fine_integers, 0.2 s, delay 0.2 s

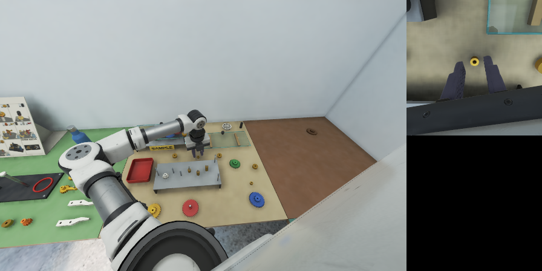R 641 -196 29, 0 0 -100, -13 -99 0, 30. Base. Camera 243 -35 593, 64 -31 -71, -43 -90 0
64129,-19648,2944,31346,-2089,-4,3004,0,0,0

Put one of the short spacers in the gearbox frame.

64116,-19615,1412,31352,-2098,-28,3004,3,-12,1
